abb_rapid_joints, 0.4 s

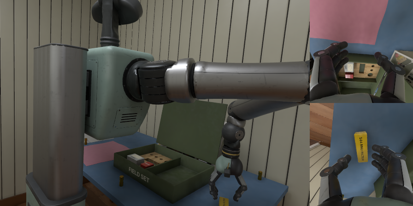R joints 105 68 -126 130 -69 -10 33, 366 -324 875, 0 0 -100, -43 91 0, 52, tips 0 -35 145, 23 34 147, 0 34 147, -23 34 147. L joints 118 69 -122 125 -79 5 -35, 412 348 962, 1 -1 -100, 100 1 1, 67, tips 0 43 145, 23 -41 147, 0 -41 147, -23 -41 146. Torso joints 750. Base. Camera -320 -614 1266, 70 70 -11, 71 -70 7
T_ROB_R: MoveAbsJ [105.3,68.0,-126.1,129.9,-69.0,-9.5,33.2], vmax, fine, tool0;
T_ROB_R: g_MoveTo 51.7;
T_ROB_R: Set_thumb [0.0,-35.2,144.7];
T_ROB_R: Set_index [23.0,34.1,146.7];
T_ROB_R: Set_middle [0.0,34.1,146.7];
T_ROB_R: Set_ring [-23.0,34.2,146.7];
T_ROB_L: MoveAbsJ [118.0,68.6,-122.1,125.2,-79.1,4.6,-35.1], vmax, fine, tool0;
T_ROB_L: g_MoveTo 66.7;
T_ROB_L: Set_thumb [0.0,43.1,144.7];
T_ROB_L: Set_index [23.0,-41.2,146.6];
T_ROB_L: Set_middle [0.0,-41.3,146.8];
T_ROB_L: Set_ring [-23.0,-40.7,146.4];
Set_torso [750.4];
Set_base [0.0,0.0,0.0];

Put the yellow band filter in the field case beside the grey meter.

T_ROB_R: MoveAbsJ [104.2,67.9,-126.4,129.9,-68.2,-10.5,32.8], vmax, fine, tool0;
T_ROB_R: g_MoveTo 52.4;
T_ROB_R: Set_thumb [0.0,-36.4,145.0];
T_ROB_R: Set_index [23.0,34.5,146.8];
T_ROB_R: Set_middle [0.0,34.5,146.8];
T_ROB_R: Set_ring [-23.0,34.6,146.8];
T_ROB_L: g_MoveTo 66.1;
T_ROB_L: Set_index [23.0,-42.0,146.6];
T_ROB_L: Set_middle [0.0,-41.8,146.8];
T_ROB_L: Set_ring [-23.0,-41.7,146.3];
Set_base [0.1,0.1,0.0];
